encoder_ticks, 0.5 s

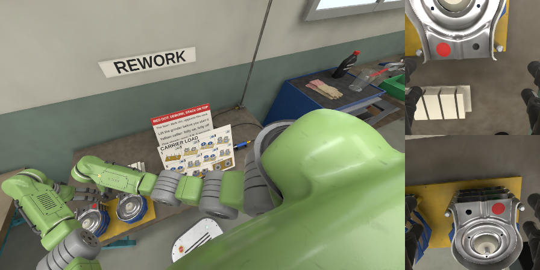R joints -42 31 24 41 140 117 -71, 495 172 141, 1 0 -100, -29 -96 0, 126, tips 18 -71 147, 18 71 147, -18 71 147, -18 -71 146. L joints 18 12 43 45 136 125 11, 553 354 142, -1 0 -100, 30 95 0, 126, tips 19 71 147, 18 -71 147, -18 -71 147, -18 71 147. Torso joints 843. Base. Camera 93 -40 862, 49 -35 -80, -57 -82 0
1571,2402,2321,2511,3641,3384,1242,126,18,-71,147,18,71,147,-18,71,147,-18,-71,146,2253,2179,2540,2564,3593,3472,2170,126,19,71,147,18,-71,147,-18,-71,147,-18,71,147,843,0,0,2048

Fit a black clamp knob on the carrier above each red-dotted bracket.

1571,2394,2327,2517,3639,3389,1239,125,18,-71,147,18,70,147,-18,71,147,-18,-70,147,2252,2173,2546,2569,3590,3476,2168,125,19,71,147,18,-71,147,-18,-71,147,-18,70,147,843,112,40,1977
